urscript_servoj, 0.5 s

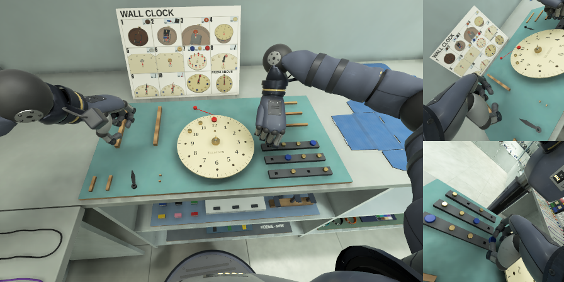R joints 81 44 -87 90 115 -106 -119, 443 -228 55, 0 0 -100, -98 20 0, 4, tips 18 33 107, 18 59 108, 7 44 68, -9 40 60, -21 39 54. L joints 77 62 -71 131 67 -71 42, 455 167 139, 0 0 -100, -88 48 0, 11, tips 17 -29 107, 18 -65 108, 7 -44 74, -10 -41 66, -21 -39 60. Torso joints 673. Camera 124 -10 516, 59 -8 -80, -13 -99 0
servoj([1.4077, 0.7739, -1.5250, 1.5686, 2.0059, -1.8422, -2.0838]) # right
rq_move(244) # right
set_thumb([0.018, 0.033, 0.107]) # right
set_index([0.018, 0.059, 0.108]) # right
set_middle([0.007, 0.044, 0.068]) # right
set_ring([-0.009, 0.040, 0.060]) # right
set_little([-0.021, 0.039, 0.054]) # right
servoj([1.3410, 1.0788, -1.2311, 2.2885, 1.1638, -1.2464, 0.7246]) # left
rq_move(227) # left
set_thumb([0.017, -0.029, 0.107]) # left
set_index([0.018, -0.065, 0.108]) # left
set_middle([0.007, -0.044, 0.074]) # left
set_ring([-0.010, -0.041, 0.066]) # left
set_little([-0.021, -0.039, 0.060]) # left
set_torso([0.673])

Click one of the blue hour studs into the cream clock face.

servoj([1.5306, 0.4920, -1.5674, 1.4750, 2.1266, -1.8338, -1.9754]) # right
rq_move(255) # right
set_thumb([0.019, 0.044, 0.101]) # right
set_index([0.020, 0.048, 0.102]) # right
set_middle([0.007, 0.044, 0.063]) # right
set_ring([-0.009, 0.041, 0.057]) # right
set_little([-0.021, 0.040, 0.051]) # right
servoj([1.3415, 1.0778, -1.2311, 2.2904, 1.1624, -1.2481, 0.7271]) # left
rq_move(226) # left
set_thumb([0.018, -0.029, 0.107]) # left
set_ring([-0.010, -0.040, 0.066]) # left
